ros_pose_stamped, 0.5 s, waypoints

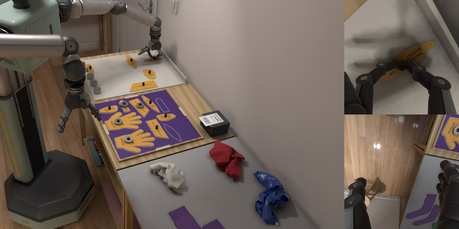R 491 -301 339, -1 0 -100, 50 87 0, 126, tips 0 -75 145, 23 74 147, 0 74 147, -23 74 147. L 385 812 30, -6 22 -97, 100 7 -5, 16, tips 0 18 145, 23 -103 129, 0 -16 146, -23 -102 129. Base. Camera 1064 -1123 1197, -19 75 -63, 94 32 10
right_pose: {position: {x: 0.4910, y: -0.3006, z: 0.3393}, orientation: {x: -0.258, y: -0.966, z: 0.000, w: 0.004}}
right_gripper: {position: 0.1261}
right_thumb: {thumb_x: 0.0000, thumb_y: -0.0753, thumb_z: 0.1451}
right_index: {index_x: 0.0230, index_y: 0.0736, index_z: 0.1467}
right_middle: {middle_x: 0.0000, middle_y: 0.0736, middle_z: 0.1467}
right_ring: {ring_x: -0.0230, ring_y: 0.0736, ring_z: 0.1467}
left_pose: {position: {x: 0.3852, y: 0.8116, z: 0.0302}, orientation: {x: -0.680, y: -0.724, z: -0.059, w: 0.097}}
left_gripper: {position: 0.0162}
left_thumb: {thumb_x: 0.0000, thumb_y: 0.0175, thumb_z: 0.1446}
left_index: {index_x: 0.0230, index_y: -0.1028, index_z: 0.1290}
left_middle: {middle_x: 0.0000, middle_y: -0.0164, middle_z: 0.1463}
left_ring: {ring_x: -0.0230, ring_y: -0.1024, ring_z: 0.1291}
base: {forward: 0.0000, left: 0.0000, turn_left: 0.000}

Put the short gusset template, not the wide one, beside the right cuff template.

right_pose: {position: {x: 0.4910, y: -0.3007, z: 0.3392}, orientation: {x: -0.258, y: -0.966, z: 0.000, w: 0.004}}
left_pose: {position: {x: 0.3856, y: 0.8118, z: 0.0300}, orientation: {x: -0.683, y: -0.722, z: -0.060, w: 0.098}}
left_gripper: {position: 0.0000}
left_thumb: {thumb_x: 0.0000, thumb_y: 0.0047, thumb_z: 0.1400}
left_index: {index_x: 0.0230, index_y: -0.0968, index_z: 0.1340}
left_middle: {middle_x: 0.0000, middle_y: 0.0032, middle_z: 0.1388}
left_ring: {ring_x: -0.0230, ring_y: -0.0964, ring_z: 0.1341}
base: {forward: -0.0001, left: -0.0001, turn_left: -0.001}
